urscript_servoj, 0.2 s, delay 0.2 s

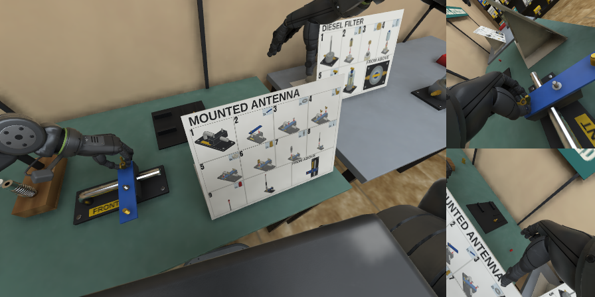R joints 141 71 -110 120 -77 72 -154, 440 -241 320, 0 1 -100, 91 42 0, 81, tips 13 -10 103, 18 89 104, 3 90 105, -11 90 102, -24 88 86. L joints 66 71 -70 121 102 -58 -33, 420 195 98, 1 -2 -100, -25 97 -2, 12, tips 15 -26 104, 21 -50 105, 5 -50 104, -9 -36 47, -18 -35 43. Torso joints 711. Base. Head -14 55. Camera 123 -17 511, 56 -14 -82, -24 -97 0
servoj([2.4533, 1.2330, -1.9226, 2.0914, -1.3485, 1.2596, -2.6954]) # right
rq_move(0) # right
set_thumb([0.013, -0.010, 0.103]) # right
set_index([0.018, 0.089, 0.104]) # right
set_middle([0.003, 0.090, 0.105]) # right
set_ring([-0.011, 0.090, 0.102]) # right
set_little([-0.024, 0.088, 0.086]) # right
servoj([1.1575, 1.2448, -1.2259, 2.1032, 1.7776, -1.0121, -0.5787]) # left
rq_move(218) # left
set_thumb([0.015, -0.026, 0.104]) # left
set_index([0.021, -0.050, 0.105]) # left
set_middle([0.005, -0.050, 0.104]) # left
set_ring([-0.009, -0.036, 0.047]) # left
set_little([-0.018, -0.035, 0.043]) # left
set_torso([0.711])
set_base([0.000, 0.000, 0.0000])
set_head([-0.2427, 0.9584])

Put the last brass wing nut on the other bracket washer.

servoj([1.1562, 1.2447, -1.2265, 2.1019, 1.7770, -1.0109, -0.5806]) # left
rq_move(162) # left
set_thumb([0.013, -0.019, 0.105]) # left
set_index([0.021, -0.060, 0.105]) # left
set_middle([0.005, -0.061, 0.105]) # left
set_ring([-0.009, -0.034, 0.052]) # left
set_little([-0.018, -0.033, 0.048]) # left
